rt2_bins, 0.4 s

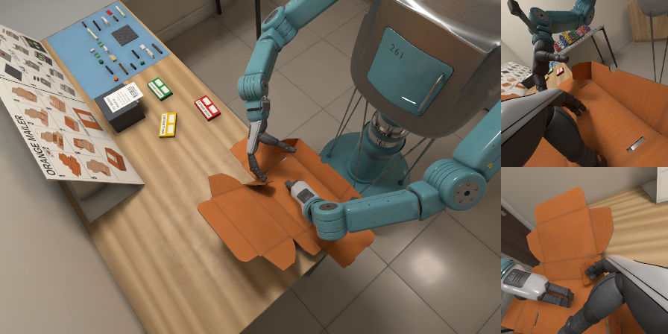R 519 -71 89, -22 84 -50, 85 -9 -51, 96, tips 15 -12 123, 22 107 123, 4 106 126. L 510 45 17, -18 -3 -98, 4 100 -3, 86, tips 12 5 123, 21 -95 126, 4 -95 124. Base. Camera 801 225 892, -24 -38 -89, -77 63 -6

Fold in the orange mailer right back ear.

0 118 97 133 137 117 133 0 128 128 128 128 128 128 128 128 128 128 128 128 128 128 128 37 128 128 128 128 128 128 128 128 128 128 128 128
